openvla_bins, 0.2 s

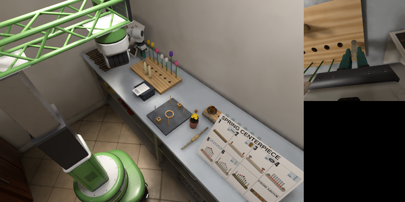R -75 -399 1603, 14 60 79, -61 -57 55, 20. Base. Camera 1057, -8 -65 -76

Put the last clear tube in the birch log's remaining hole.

128 127 127 128 128 128 41 128 128 128
